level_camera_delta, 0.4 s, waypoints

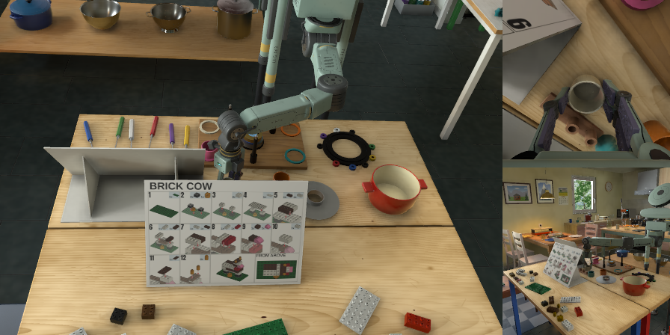R 24 1105 1005, 0 100 0, 67 0 74, 54. Base. Camera 1139, 7 71 70, 100 -9 0

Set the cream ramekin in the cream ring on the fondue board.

R500487501500500500490 B500500500
